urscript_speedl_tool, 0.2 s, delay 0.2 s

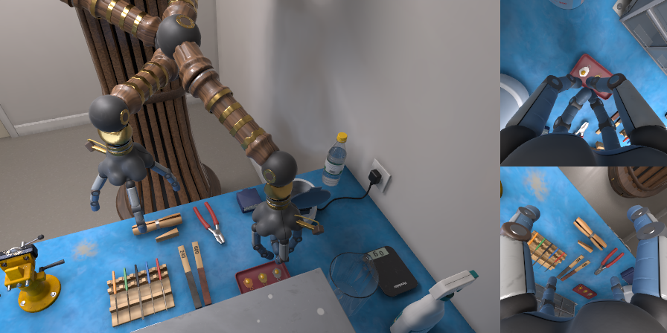R -298 743 604, 0 100 0, 94 0 34, 195, tips 0 -110 179, 109 0 179, 0 109 179, -109 0 179. L 92 836 485, 4 98 -20, 21 -20 -96, 0, tips 0 20 179, 17 0 179, 0 6 158, -17 0 179. Camera 920, 2 72 70, 100 -2 0

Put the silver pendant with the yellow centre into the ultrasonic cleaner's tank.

speedl(in_tool([0.000, 0.000, 0.000, 0.00, 0.00, 0.00]), a=5) # right
rq_move(0) # right
set_thumb([0.000, 0.000, 0.000]) # right
set_index([0.000, 0.000, 0.000]) # right
set_middle([0.000, 0.000, 0.000]) # right
set_ring([0.000, 0.000, 0.000]) # right
speedl(in_tool([-0.003, 0.002, 0.069, -0.03, -0.04, 0.04]), a=5) # left
rq_move(255) # left
set_thumb([0.000, 0.000, 0.000]) # left
set_index([0.000, 0.000, 0.000]) # left
set_middle([0.000, 0.017, -0.017]) # left
set_ring([0.000, 0.000, 0.000]) # left
